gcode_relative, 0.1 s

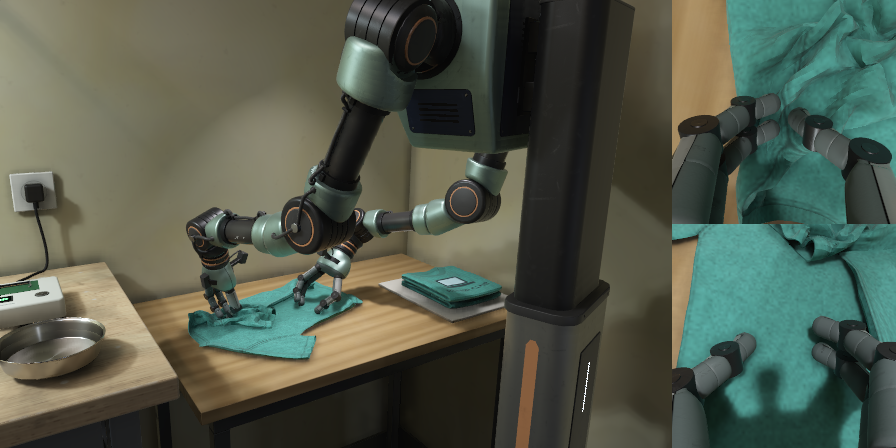R 470 -23 20, 9 69 -72, 99 1 14, 43, tips 0 -31 145, 12 30 146, -12 30 146. L 566 155 25, 19 -29 -94, -98 -1 -19, 5, tips 0 12 145, 12 -11 147, -12 -10 147. Base. Camera -364 858 520, 63 -74 -24, -76 -65 1

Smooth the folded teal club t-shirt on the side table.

T1 G91 G1 X0.0 Y0.0 Z0.0 A0.0 B0.0 C0.0 S44.4
T2 G91 G1 X5.0 Y2.2 Z0.0 A0.0 B0.0 C0.0 S6.0
